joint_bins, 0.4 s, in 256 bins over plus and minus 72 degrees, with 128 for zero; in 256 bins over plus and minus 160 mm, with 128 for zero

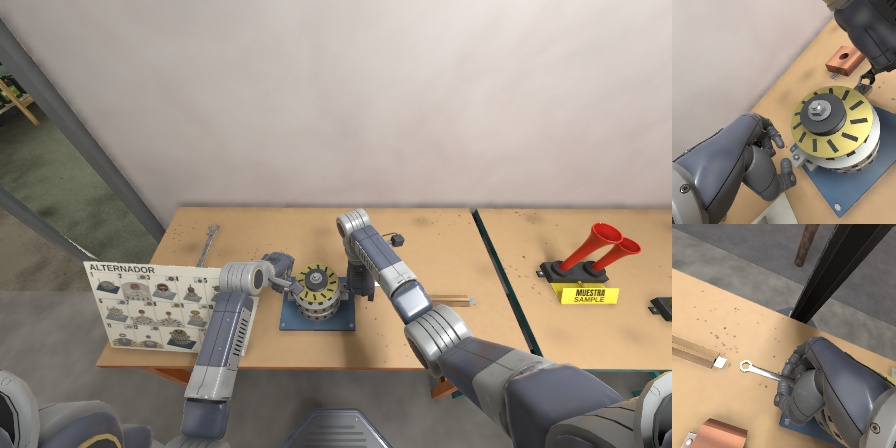R joints -13 39 -18 46 10 -105 -142, 478 -106 119, 31 -29 -91, -93 8 -34, 1, tips 17 35 106, 18 56 109, 6 45 62, -10 43 56, -22 42 50. L joints 3 3 -8 94 8 -61 -12, 476 143 149, 0 0 -100, -96 27 0, 8, tips 18 -31 106, 18 -64 108, 6 -44 74, -10 -41 66, -22 -39 60. Torso joints 831. Base. Head 0 50. Camera 111 1 838, 64 0 -77, 0 -100 0

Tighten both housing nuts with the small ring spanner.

124 143 130 100 132 127 126 0 128 128 129 128 128 128 128 128 128 128 128 128 128 128 128 128 128 128 128 128 128 128 20 128 128 128 128 128 128 128 128 128 128 128 128 128 128 128 128 128 128 128 128 128
